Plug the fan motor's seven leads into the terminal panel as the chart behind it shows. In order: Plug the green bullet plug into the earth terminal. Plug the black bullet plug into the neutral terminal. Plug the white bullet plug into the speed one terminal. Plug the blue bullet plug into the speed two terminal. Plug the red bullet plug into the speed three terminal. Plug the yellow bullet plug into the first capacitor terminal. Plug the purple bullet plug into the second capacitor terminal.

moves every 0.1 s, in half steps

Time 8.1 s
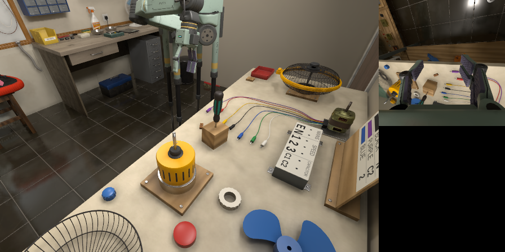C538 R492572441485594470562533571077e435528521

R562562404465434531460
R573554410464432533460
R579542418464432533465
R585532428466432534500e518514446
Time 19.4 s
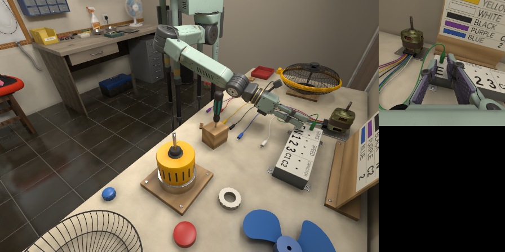C538 R591593383582532452457478412023e472546463

R479502505493474558500
R479504505494474556500
R475504504497472555505
R472506505497472555500
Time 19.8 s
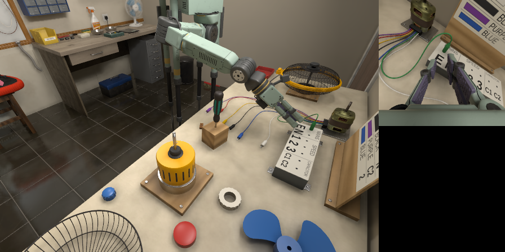C538 R587594384571561465487463408027e475538463

R457508508497470555500
R439510512498468554500
R421512518501466548500
R405514523503464548500
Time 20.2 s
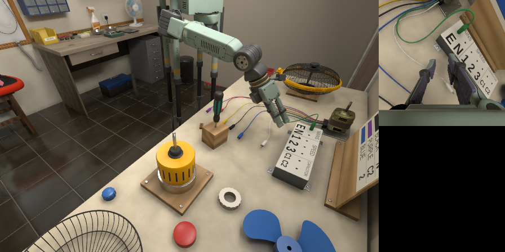C538 R573596387551583479522463410028e478532462

R401512526503464548500
R406510526504464550500
R413510525504464550500
R420512525503466552500e516488495
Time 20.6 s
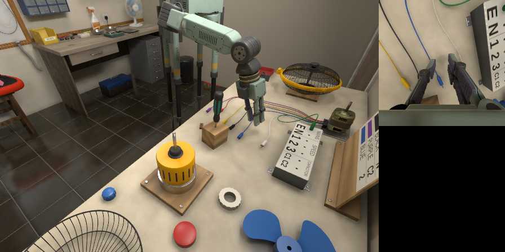C538 R554598392523597490555479419028e479526464

R426514523503470549500e506506494
R431516521504474543500e502506496
R445518517503480531500e500502500
R463520514501486523500e501504498
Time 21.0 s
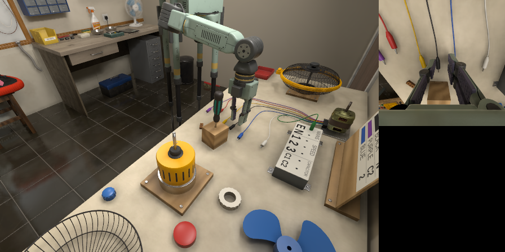C538 R542601396498600494571497430028e479527464

R483516506499492513500e499510497
R494510503e498514495
Re497514496
hold
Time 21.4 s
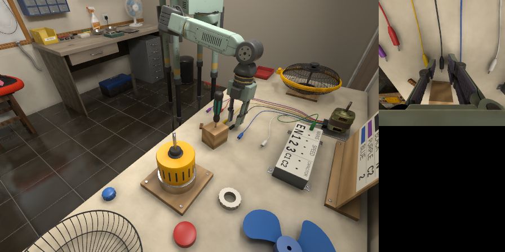C538 R540603397494600493573500432028e479529463

hold
hold
R498508499
R496518498
R496522498502502501500
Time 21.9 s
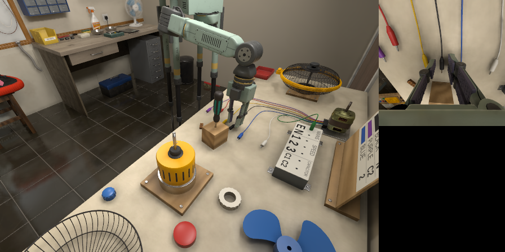C538 R540604397494600493573500432028e479530463

R498520499502502501472
R501514498
R500508500
hold
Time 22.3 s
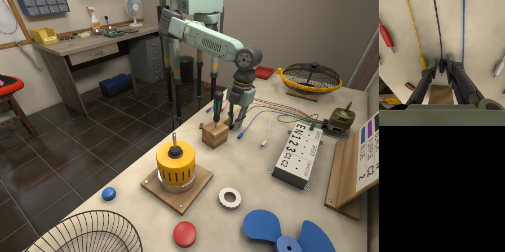C538 R540607397493600494572501431017e479532462

hold
hold
hold
hold
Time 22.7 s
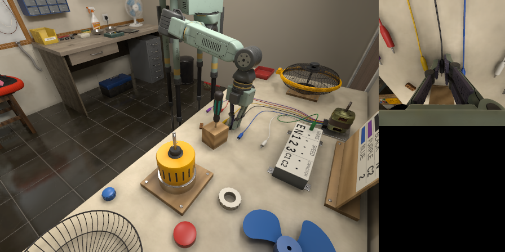C538 R540607397493600494572501431011e479532462

R513474493504502489500
R527448488508506477500
R547436480513512464500
R562444475518516455500
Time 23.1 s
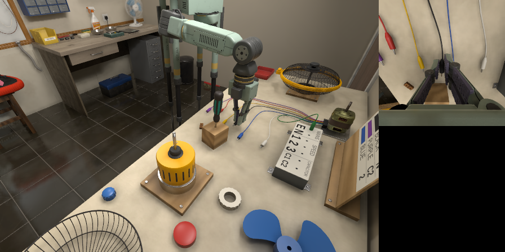C538 R543600395504600498570496429011e479533462

R570454472522518448500
R571462471521520445500
R574468470517524443500
R579468468513528443500
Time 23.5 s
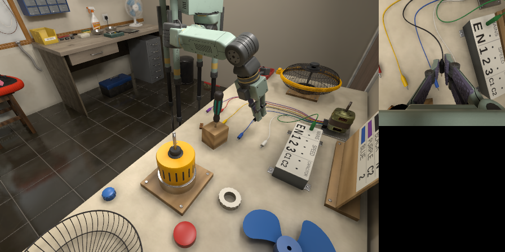C538 R557591389540591509556484419011e482543458

R585470467504530447500
R587472466497534451500
R578478470494540453500
R561486476495542456500
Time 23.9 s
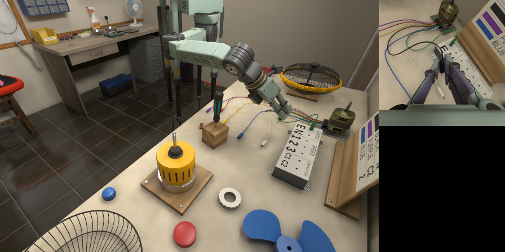C538 R575585382571571499528471409011e480553458

R546492482497544455500
R537496486499544456500
R531500490503544458500
R525502491504542459500e467526523
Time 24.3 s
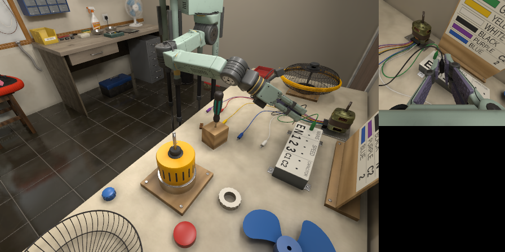C538 R585583378585544471484468407011e472562463

R520504493508538461500e474508518
R517504494509534464500e487482507
R516506495507528470500e495458502
R516508495506526473500e512424491
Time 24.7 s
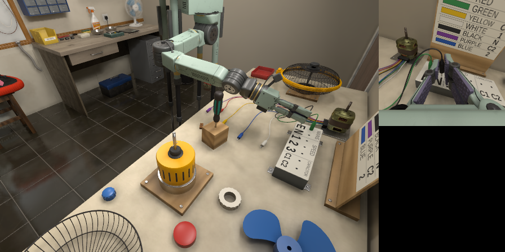C538 R588584376584525451455481413011e468560464

R515506494506524473500e527412485
R510508490506522476500
R511508488506520481500
R512512486505518482500
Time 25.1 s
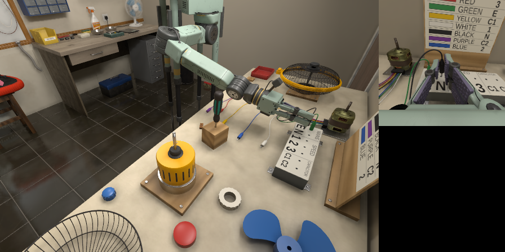C538 R591586375578513439440493421011e474546461

R514512487503516486500
R514514487503512490500
R509508491
R504504497501502498500
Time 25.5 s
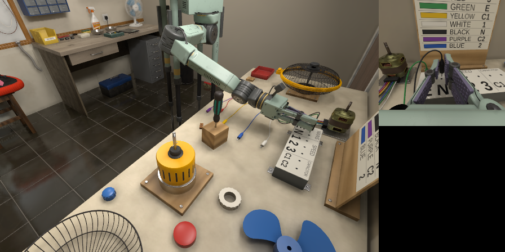C538 R594589372574509433433500426011e479546459

hold
hold
R500500500
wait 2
R502508501
R502514501499500502500
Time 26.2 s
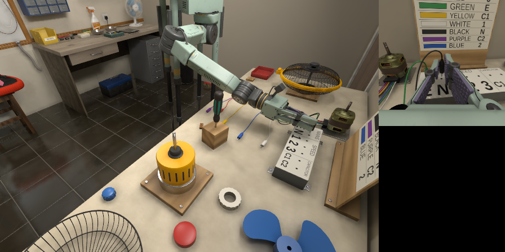C538 R594589372574508433433500426011e479547459

R503520499
R501518498
R500524500e504510497
R500530500501500503500e506508497
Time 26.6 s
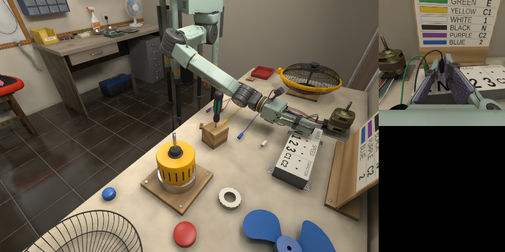C538 R594593372574508433433499426011e480549458

R502532501504500505500
R500536500506500506500
R500530500
R500528500
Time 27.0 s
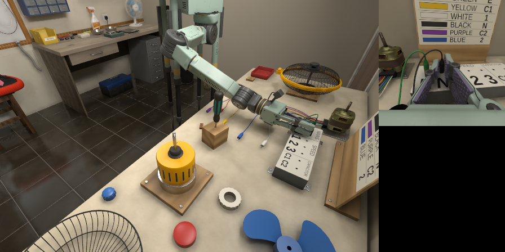C538 R594594372573508433432498426011e481551458

R500516500505500503500
R500504500502500501500
R500500500
R500496500
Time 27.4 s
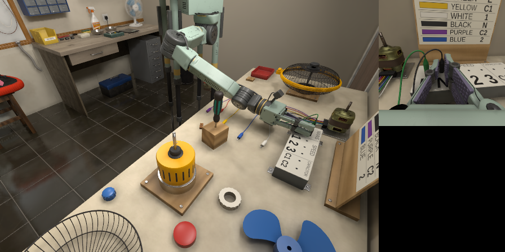C538 R594595372573508433432499426011e480550458

R500496500500500500500
hold
hold
R499496502500500500512
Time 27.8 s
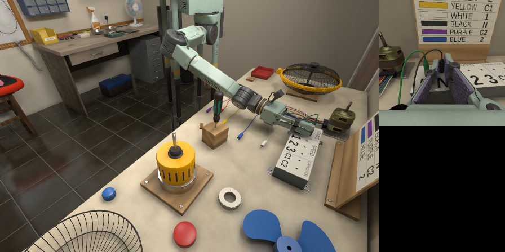C538 R594595372573509433433499426011e480550458

hold
hold
hold
R499502502500498500500
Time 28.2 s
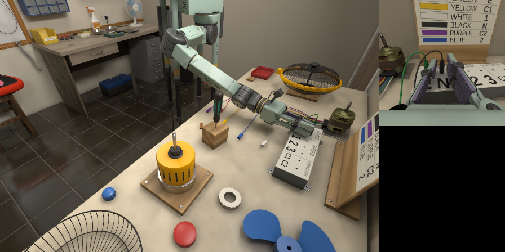C538 R594594372573509433432499426023e480549458

R487496511499494511500
R475490520496490523500
R471484520495484538500
R481484514495478550500
